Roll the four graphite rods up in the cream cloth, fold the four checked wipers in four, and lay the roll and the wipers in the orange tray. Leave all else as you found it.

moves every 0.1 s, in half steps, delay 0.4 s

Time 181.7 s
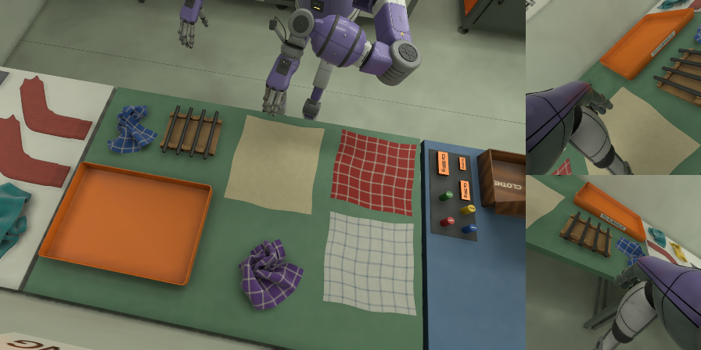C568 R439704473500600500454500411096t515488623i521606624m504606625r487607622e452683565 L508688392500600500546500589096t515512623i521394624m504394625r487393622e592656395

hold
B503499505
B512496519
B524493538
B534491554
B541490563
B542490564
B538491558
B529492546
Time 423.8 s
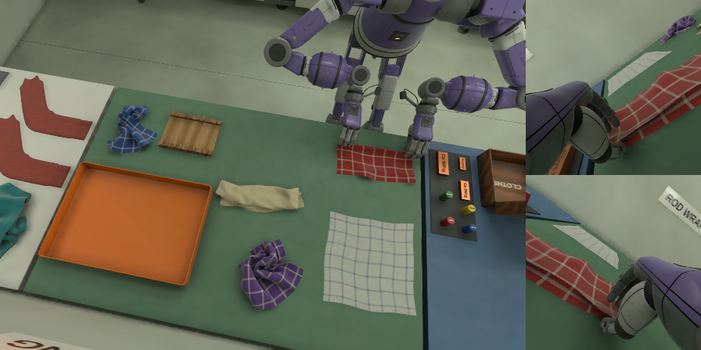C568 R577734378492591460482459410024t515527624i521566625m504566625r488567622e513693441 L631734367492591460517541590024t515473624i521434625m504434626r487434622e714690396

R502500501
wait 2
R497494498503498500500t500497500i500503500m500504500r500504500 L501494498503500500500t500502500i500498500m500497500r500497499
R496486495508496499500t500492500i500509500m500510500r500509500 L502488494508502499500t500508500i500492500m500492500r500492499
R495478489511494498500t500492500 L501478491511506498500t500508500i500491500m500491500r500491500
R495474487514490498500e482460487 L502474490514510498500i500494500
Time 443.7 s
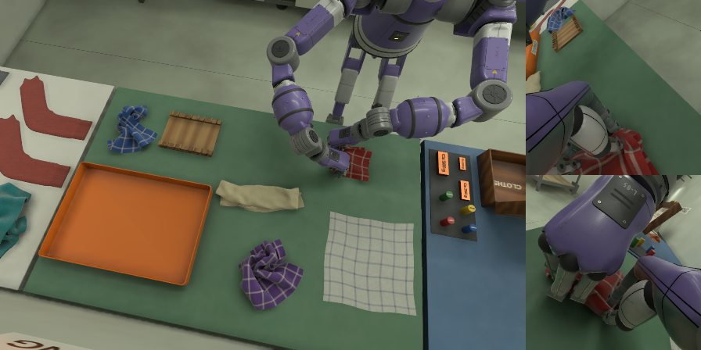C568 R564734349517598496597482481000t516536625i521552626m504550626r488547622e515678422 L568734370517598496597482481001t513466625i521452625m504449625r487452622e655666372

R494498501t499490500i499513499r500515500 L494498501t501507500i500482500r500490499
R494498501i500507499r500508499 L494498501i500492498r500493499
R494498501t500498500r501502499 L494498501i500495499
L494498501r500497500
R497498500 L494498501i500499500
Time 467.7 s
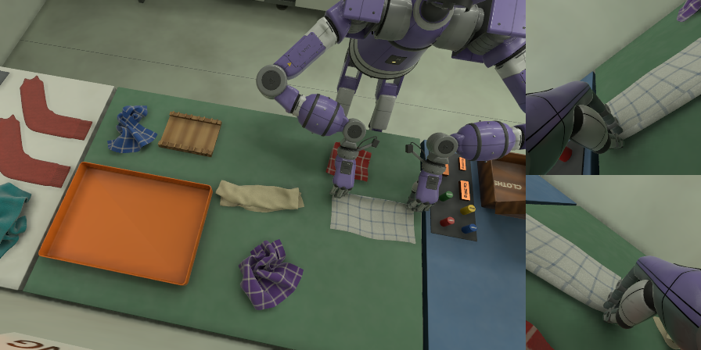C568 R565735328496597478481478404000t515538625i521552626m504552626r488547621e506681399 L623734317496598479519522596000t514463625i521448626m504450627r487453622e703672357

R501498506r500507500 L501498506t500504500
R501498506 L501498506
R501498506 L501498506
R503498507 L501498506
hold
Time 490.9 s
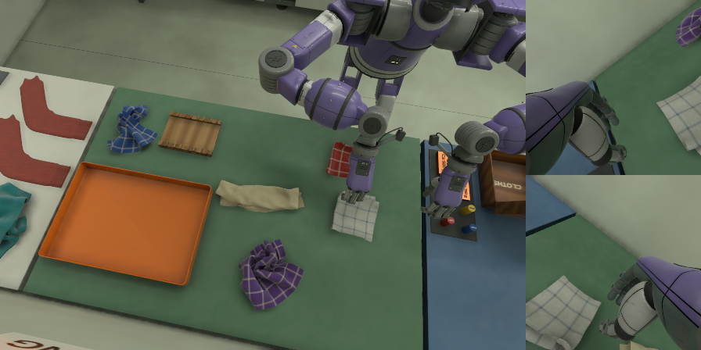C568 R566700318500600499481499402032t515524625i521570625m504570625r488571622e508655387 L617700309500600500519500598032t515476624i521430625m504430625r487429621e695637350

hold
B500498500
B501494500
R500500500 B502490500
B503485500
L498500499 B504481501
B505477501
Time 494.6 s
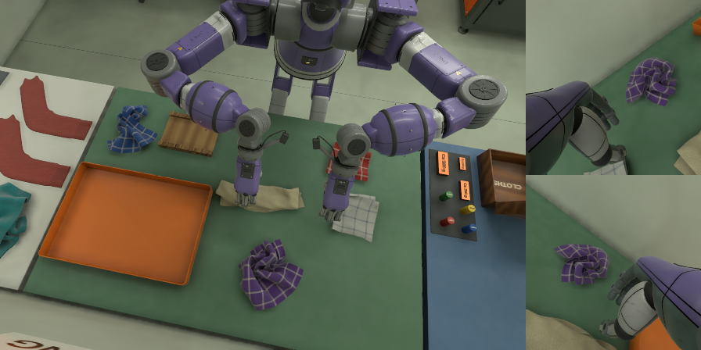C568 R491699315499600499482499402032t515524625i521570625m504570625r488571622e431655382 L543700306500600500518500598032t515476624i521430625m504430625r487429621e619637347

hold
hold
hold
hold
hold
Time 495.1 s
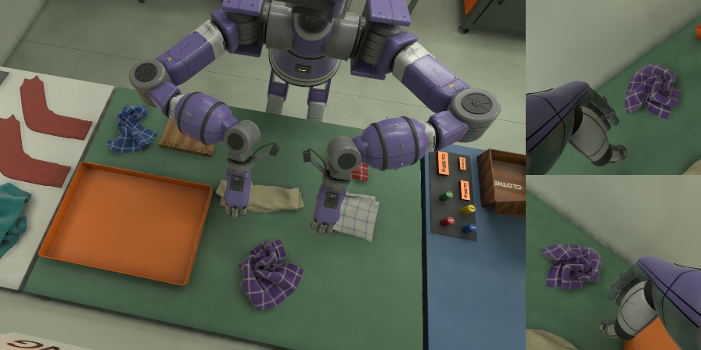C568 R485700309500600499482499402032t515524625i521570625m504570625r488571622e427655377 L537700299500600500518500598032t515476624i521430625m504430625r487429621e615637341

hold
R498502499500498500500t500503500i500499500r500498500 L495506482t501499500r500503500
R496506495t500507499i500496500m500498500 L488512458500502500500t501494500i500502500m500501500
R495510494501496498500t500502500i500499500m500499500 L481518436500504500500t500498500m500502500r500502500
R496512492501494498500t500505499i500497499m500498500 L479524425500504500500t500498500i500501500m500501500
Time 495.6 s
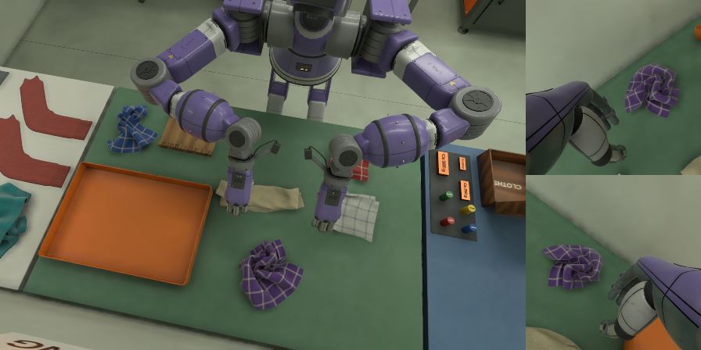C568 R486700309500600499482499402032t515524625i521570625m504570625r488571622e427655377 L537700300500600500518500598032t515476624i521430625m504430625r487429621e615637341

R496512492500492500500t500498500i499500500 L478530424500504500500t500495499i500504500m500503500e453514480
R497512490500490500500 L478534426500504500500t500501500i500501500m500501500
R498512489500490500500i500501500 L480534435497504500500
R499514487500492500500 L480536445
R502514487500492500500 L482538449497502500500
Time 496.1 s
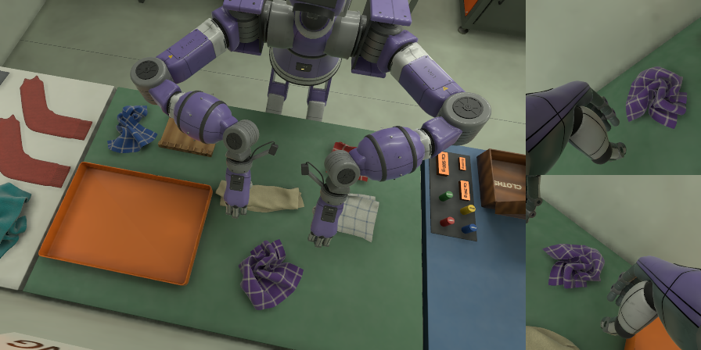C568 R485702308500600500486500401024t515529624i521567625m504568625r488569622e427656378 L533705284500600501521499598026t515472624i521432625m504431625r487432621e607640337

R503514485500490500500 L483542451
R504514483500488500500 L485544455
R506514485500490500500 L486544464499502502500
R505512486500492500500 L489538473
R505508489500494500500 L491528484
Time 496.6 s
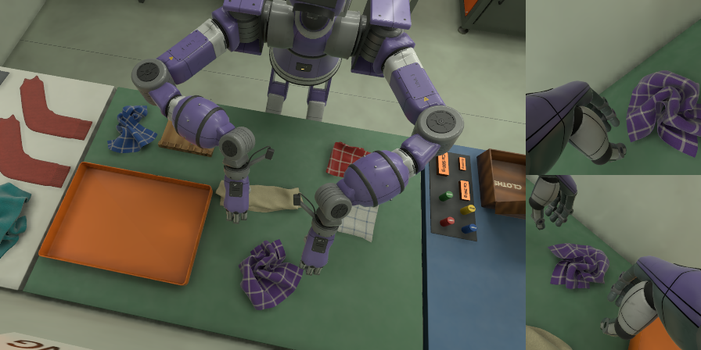C568 R485706304500600500495500400027t515526624i521568625m504568625r488569622e427658377 L528715269500600500523500597027t515474624i521433625m504432625r487432621e595648333

R503504495 L496516492498500499500
hold
L500500500
hold
L500500500
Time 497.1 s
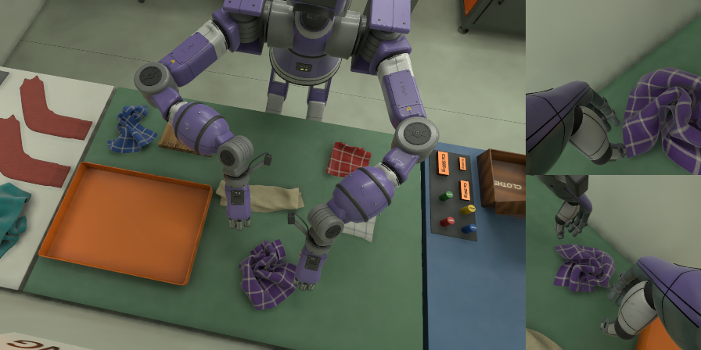C568 R486708301500600500501500400027t515526624i521568625m504568625r488569622e428659376 L525723263500600500524500597027t515474624i521433625m504432625r487432621e588654332

L498508499500506500500
L496518495500512500500e494504501
L495528494500516500500
L494530491500518500500
L496532495500516500500
L498530496499512502500
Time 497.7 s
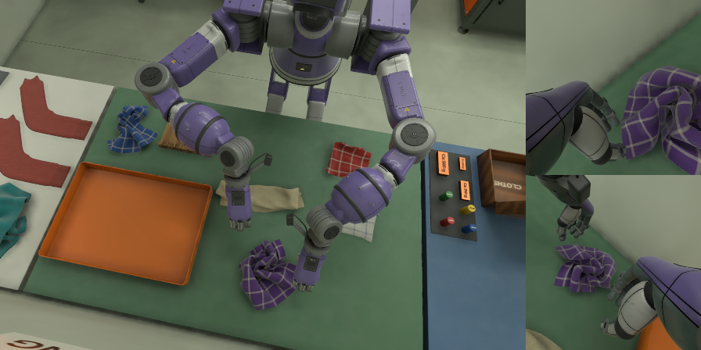C568 R486708301500600500501500400027t515526624i521568625m504568625r488569622e428659376 L525724263500600500527500596027t515474624i521433625m504432625r487432621e588655333

R500500500 L497528498
L498524499500504500500
L498516499
L500512500500502500500
hold
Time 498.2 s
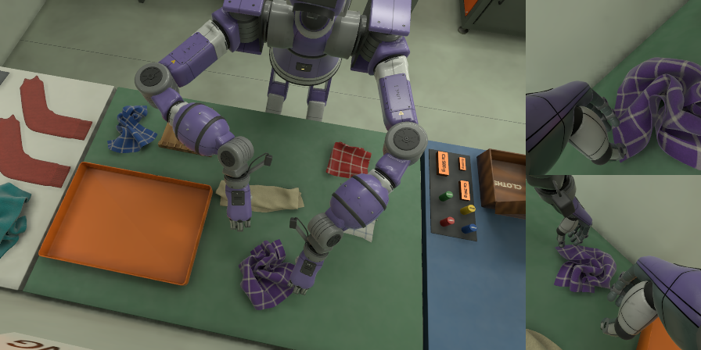C568 R486708301500600500501500400027t515526624i521568625m504568625r488569622e428659376 L524732261500600500539500592027t515474624i521433625m504432625r487432621e586660333

L501502498
hold
hold
hold
L500502500
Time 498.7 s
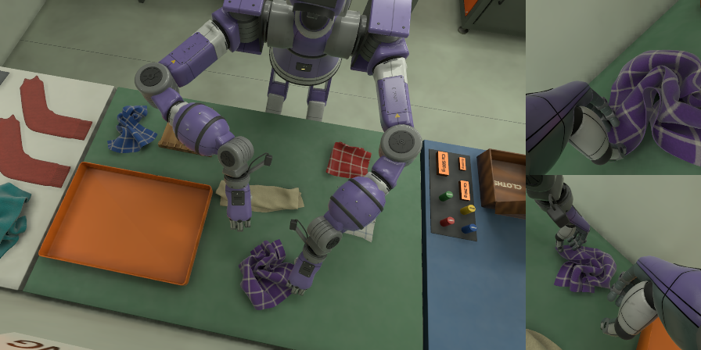C568 R486708301500600500501500400027t515526624i521568625m504568625r488569622e428659376 L524736261500600500541500591027t515474624i521433625m504432625r487432621e585662333

L500506500
L500508500
L500506500
L500506500
L500508500
hold
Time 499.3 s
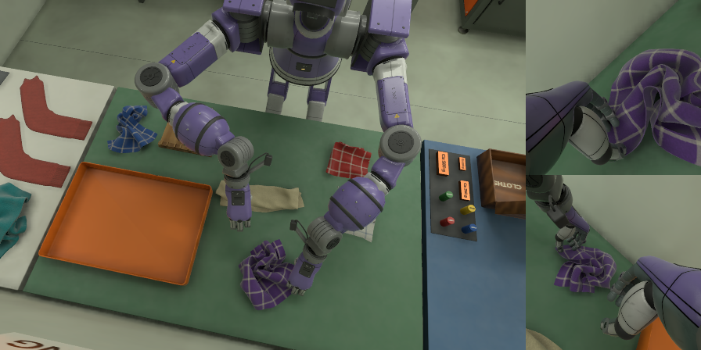C568 R486708301500600500501500400027t515526624i521568625m504568625r488569622e428659376 L524737261500600500541500591027t515474624i521433625m504432625r487432621e584663333

L502510501
hold
Li500499501m501499501
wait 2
Lt500498500i500502500m500502500r500502500
L500510503t500496500i500505500m499505500r500505500
L500508503i500505500
Lt500496500i500506500m500505500r500505500
Lt500496500i500506500m500505500r500505500
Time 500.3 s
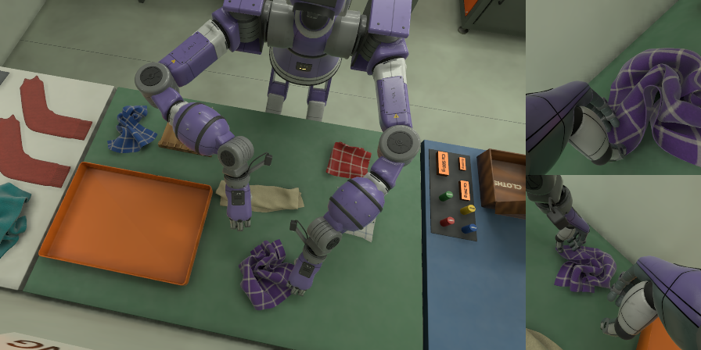C568 R486708301500600500501500400027t515526624i521568625m504568625r488569622e428659376 L524737261499600499541501591026t515474624i521434626m505433625r487432621e584663333

L502510501i500506500m500505500r500505500
Lt500496500i500506500m500505500r500505500
Lt500496500i500506500m500505500r500505500
Lt500496500i500506500m500505500r500505500
Lt500496500i500506499m500505500r500505500
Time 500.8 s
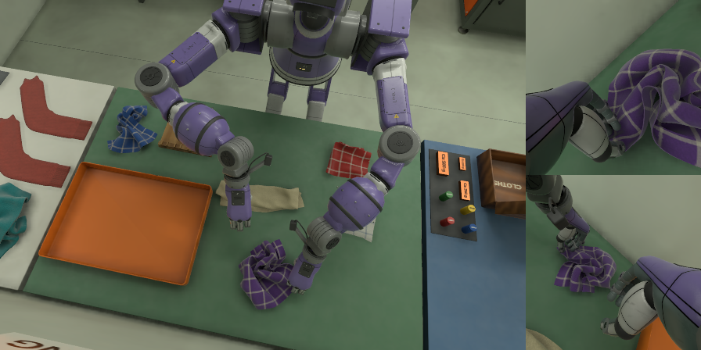C568 R486708301500600500501500400027t515526624i521568625m504568625r488569622e428659376 L524737261499600499541501591014t515469624i521441626m504440625r487440622e584663333

L502508504t500496500i500506498m500505500r500505500
Lt500495500i500504499m500505500r500505500
L502510501t500496500m500505500r500505500
L502510501t501494498m500501499
Lt501489496i499508497m501503498
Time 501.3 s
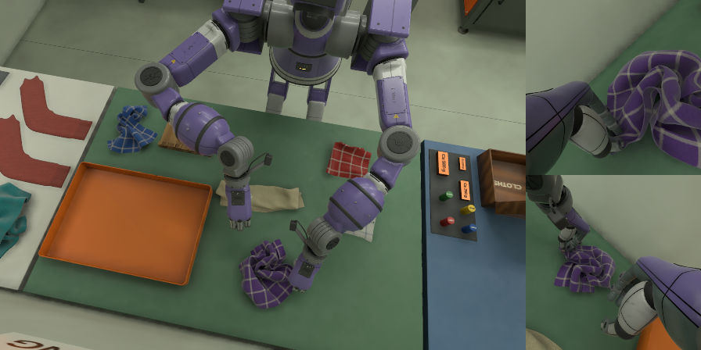C568 R486708301500600500501500400027t515526624i521568625m504568625r488569622e428659376 L524737261499600499541501591001t515464624i521450626m504448625r487447622e584663333

L503510502t501487496
hold
L502508501
hold
hold
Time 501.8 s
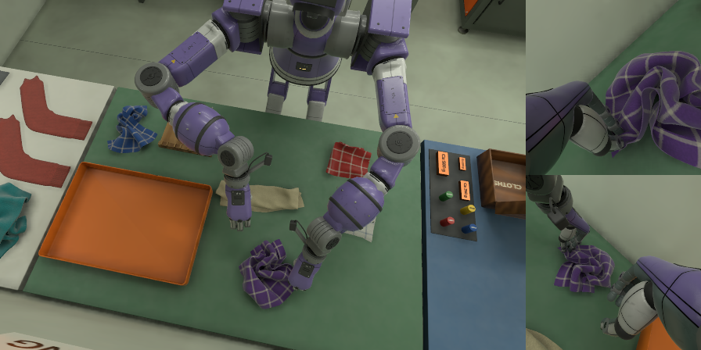C568 R486708301500600500501500400027t515526624i521568625m504568625r488569622e428659376 L524737261500600499541501591000t515464625i522450626m504449625r487453622e584663333

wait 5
L502510501
hold
hold
L502508501
hold
hold
hold
hold
L502510501
hold
hold
L502508501
hold
hold
hold
R503502495500496500500t500501500r500498500 L502506501
R507506493500494500500t500505499i500498500m500498500 L502500501501502498500
R512510489500490500500t500501500i500501500m500499500 L502494501501506498500
R516512484500488500500t500504500i500498500m500499500 L502486501500510500500
R523512482500486500500t500498501i500499500 L502480501500512500500
R525514481500486500500t500501500m500499500 L504480501500514500500
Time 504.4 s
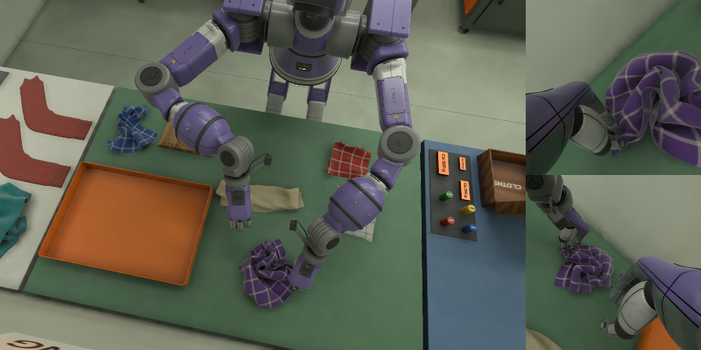C568 R487709300500600500504500400025t515528624i521567625m504568625r488567622e429659376 L524737261500600500541500591000t515464625i522450626m504449626r487453622e584663333

R528516481498486499500t500498500 L504482501500516500500
R528518478498486499500 L504484501502516501500
R530518477500486500500e525504478 L506484502502520501500
R536520476500486500500e530502475 L506484502500524500500
R540520474500486500500 L508484503500526500500
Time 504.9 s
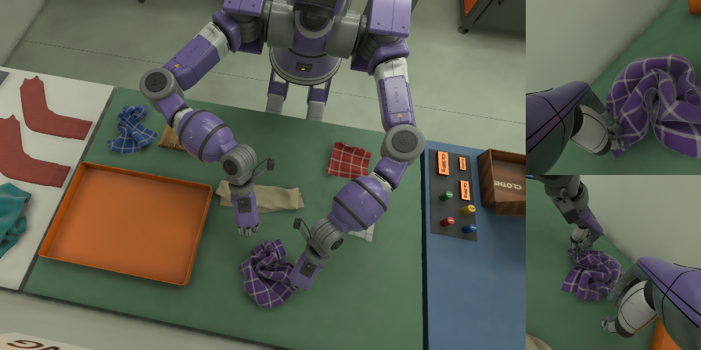C568 R492712296500600500516500401022t515529624i521566625m504566625r488567622e433661372 L525732261500600500551500586000t515464625i522450626m504449626r487453622e587661333

R543520474500486500500 L508484503500528500500
R547524472500484500500 L509486504500532500500
R547524472498484499500 L508486503502534501500
R539520476498488499500 L508490503502528501500
R530514482500492500500 L505492503500522500500
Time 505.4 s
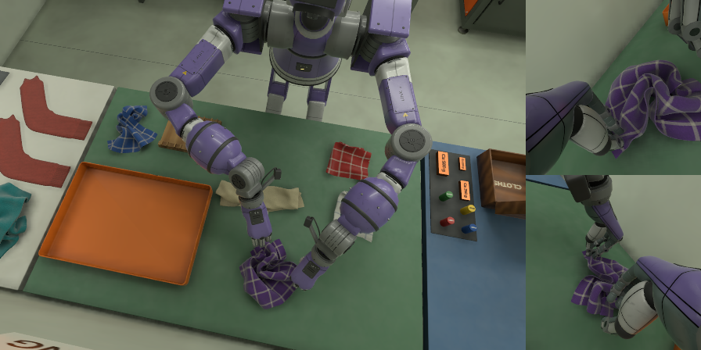C568 R502717289500600500528500404023t515528624i521566625m504566625r488567622e441663365 L526728262500600500568500573000t515464625i522450626m504449626r487453622e590662333

R517508490500496500500 L503496502500512500500
hold
R500500500
hold
hold
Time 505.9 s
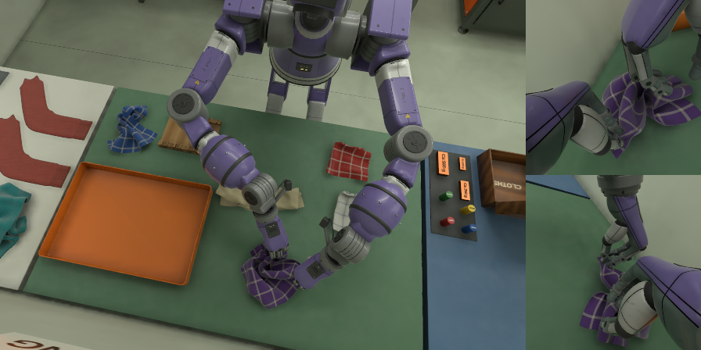C568 R511722284500600501538501407023t515528624i521566625m504566625r488567622e450666361 L528725262500600500583500556000t515464625i522450626m504449626r487453622e591664334

R501506498
R504512498500498500500
R505522496500496500500
R506530495500494500500
R506532495
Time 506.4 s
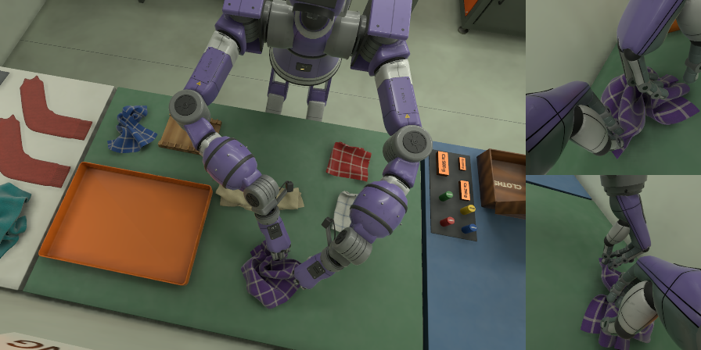C568 R511722284500600500538500407023t515528624i521566625m504566625r488567622e450666361 L528725262500600500583500556000t515464625i522450626m504449626r487453622e590664334

R503530495
R501528498
R498526499e506506499
R498524499
R500522497
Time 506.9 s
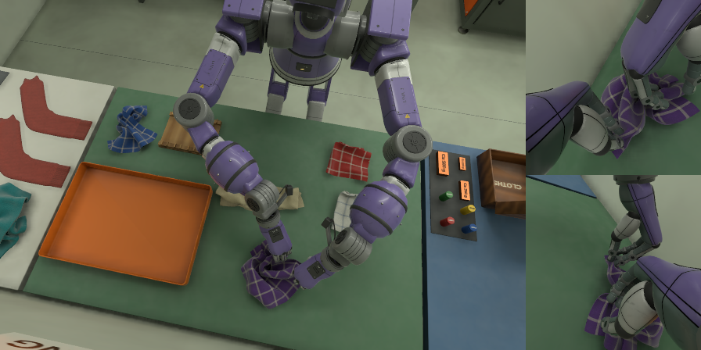C568 R512728283500600500541500409023t515528624i521566625m504566625r488567622e453670360 L528725262500600500583500556000t515464625i522450626m504449626r487453622e590664334

R500518500 L500500500
R500512500
R500506500
hold
R500502500m500501500
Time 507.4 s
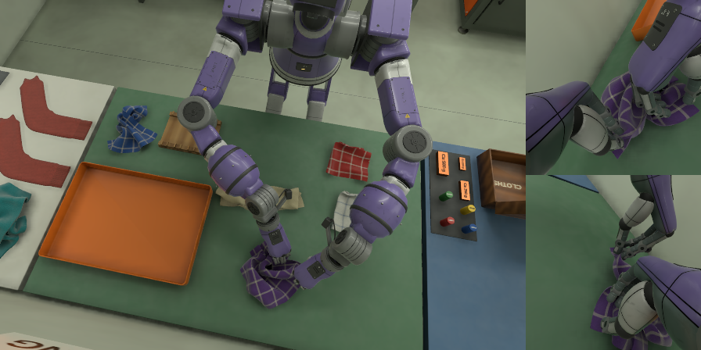C568 R512735282500600500540500409023t515528624i521566625m504566625r488567622e454672360 L528726262500600500583500556000t515464625i522450626m504449626r487453622e590664334

Rr499500500
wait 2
R500504500
hold
R500506500
Rm500501501
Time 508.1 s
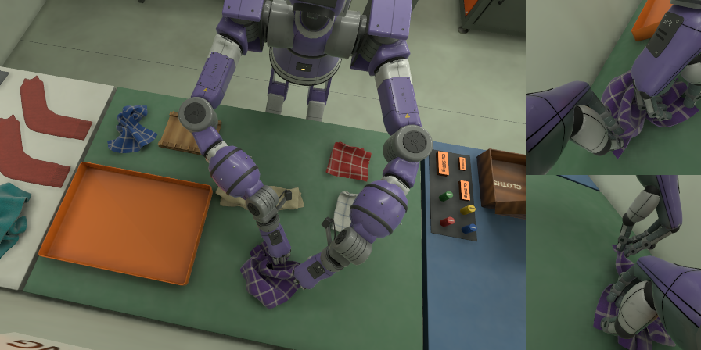C568 R512736282500600500541500409024t515528624i521566625m504566625r487567622e455672360 L528725262500600500583500556000t515464625i522450626m504449626r487453622e590664334

R500506500r500501500
hold
R500506500r501501500
hold
R499506502
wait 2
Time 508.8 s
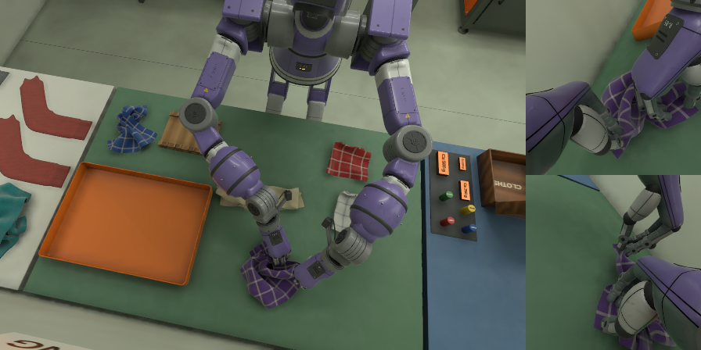C568 R512736282500600500541499409024t515528624i521566625m504566625r488567621e455673360 L528725262500600500583500556000t515464625i522450626m504449626r487453622e590664334

hold
R500506500499500502500
R500508500497500505500r499500500
R500508503497500505500
R499508502498500503500
Rm500501500
hold
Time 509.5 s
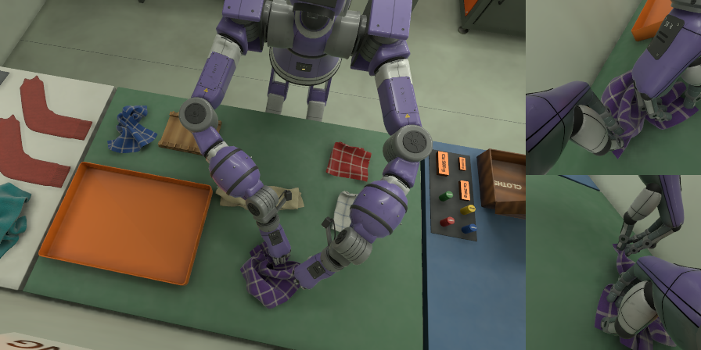C568 R512737282500600498541499409024t515527624i521566625m504566625r488567621e455673361 L528725262500600500583500556000t515464625i522450626m504449626r487453622e590664334

R500510500t500499501
Rr500500501
hold
hold
Rt500502500m500499500r500498500
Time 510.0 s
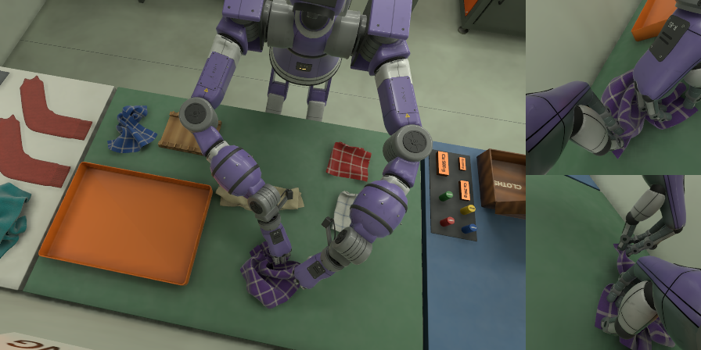C568 R512737282497600497541498409024t515527624i521566625m504567625r487567621e455673361 L528725263500600500583500556000t515464625i522450626m504449626r487453622e590664334

R498508499t500505500i500496500m500495500r500494500
R500508497502500501500
Rt500505500i500496500m500495500r500494500
R502508497t500505500i500496500m500495500r500494500
R501508496t501505500i500496500m500495500r500494500
R501506496t501505500i500496500m500495500r500494499
R501506496t501505500i500496500m500495500r500494499
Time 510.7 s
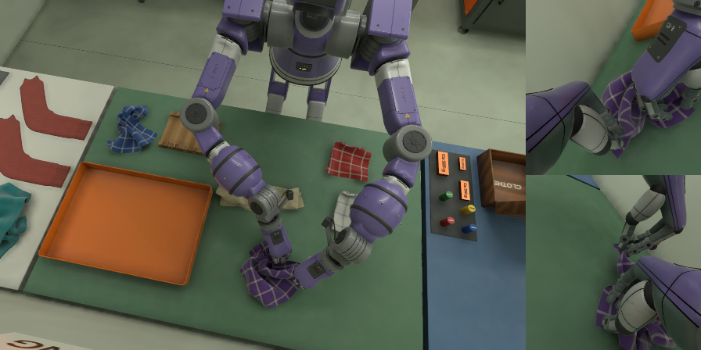C568 R513737282497600497541499409015t514531625i521562625m504561625r487561622e455673360 L528725263500600500583500556000t515464625i522450626m504449626r487453622e590664334

R501506496t501505500i500496500m500495500r500494500
R502508497t500506500i500496500m500495500r500495500
R502508497t500506500i500495500m500495500r500495500
R502508497t500507499i500495500m500495500
R501508496t501505499i500494499
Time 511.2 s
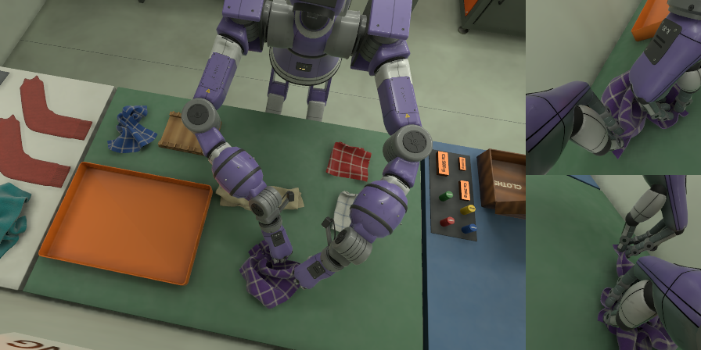C568 R513736281497600498541499409001t515539625i521556625m504552625r487551622e457673360 L528725263500600500583500556000t515464625i522450626m504449626r487453622e590664334

Rt501502499i500493499
Rt501506498i500497499
R500506500t501511497i499495498m500498499
Rt502514496i499494498
R500508500m500497499
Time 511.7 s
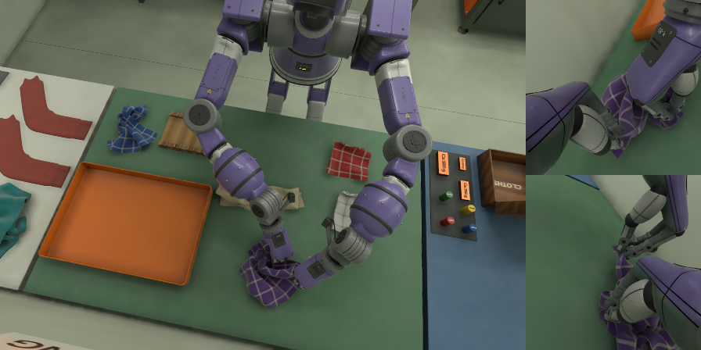C568 R513736280497600497541499409000t514539626i522552626m504548626r487547622e458673359 L528725263500600500583500556000t515464625i522450626m504449626r487453622e590664334

hold
Ri499493497
Rm501497498
hold
R500506500
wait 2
R500504500
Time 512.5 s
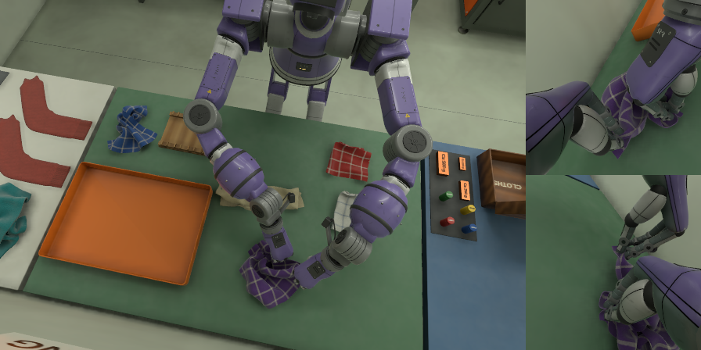C568 R513736280497600497541499409000t514541625i521553626m504547625r487547622e458673359 L528725263500600500583500556000t515464625i522450626m504449626r487453622e590664334

R500500500 L501498498498500499500
R499494502 L501494498498498499500
R500488503 L500490500
R500484503 L502490501500496500500
R499482504 L504490501500494500500
R497480505 L504490501500494500500
R497480505 L504488501500494500500
R495478507501498498500 L503488502500492500500
